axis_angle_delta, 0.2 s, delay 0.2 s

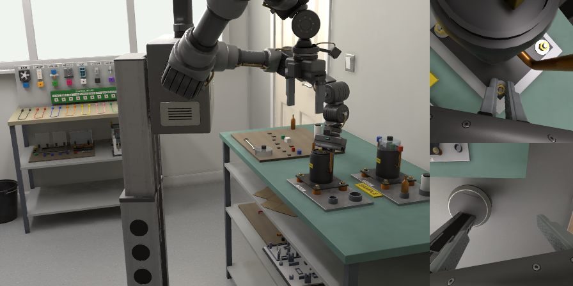R 389 -301 392, 0 0 -100, 50 -87 0, 110. L 538 170 51, -22 -27 -94, -79 62 0, 13. Base. Camera 202 -1598 666, -4 96 -28, 100 3 -3

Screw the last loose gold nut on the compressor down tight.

right position: 0.0 0.0 0.0
left position: -0.1 0.1 -0.1; rotation: 0.00 -0.02 -1.00 20.8; gripper: 2.7
base: 0.0 0.0 0.0
